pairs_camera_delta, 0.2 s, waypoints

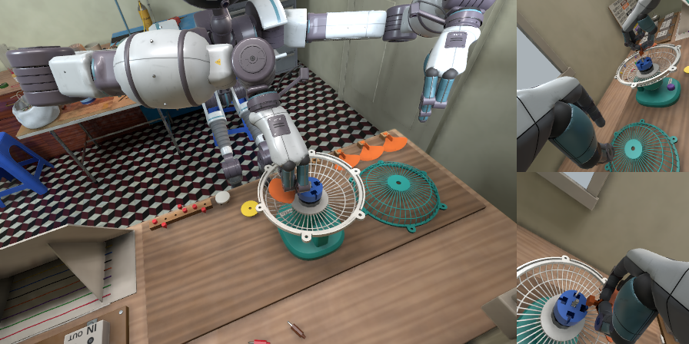R 71 29 549, 14 75 65, 23 61 -75, 0, tips 24 47 133, 29 66 135, 9 56 79. L 391 -148 603, 6 78 62, 43 -58 69, 19, tips 21 -31 153, 22 -86 155, 9 -54 93. Base. Camera 1454, -13 -67 -73

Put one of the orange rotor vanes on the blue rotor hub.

R: position x=+2 y=+10 z=+11 rotation rx=-0.3 ry=-0.3 rz=+0.3 grip=+1 thumb thumb_x=+1 thumb_y=+9 thumb_z=-4 index index_x=+1 index_y=-8 index_z=-5 middle middle_x=+0 middle_y=-1 middle_z=+0 | L: position x=+0 y=+0 z=+0 grip=-1 thumb thumb_x=+0 thumb_y=+0 thumb_z=+0 index index_x=+0 index_y=+0 index_z=+0 middle middle_x=+0 middle_y=+0 middle_z=+0 | base forward=+0 left=+0 turn_left=+0.0
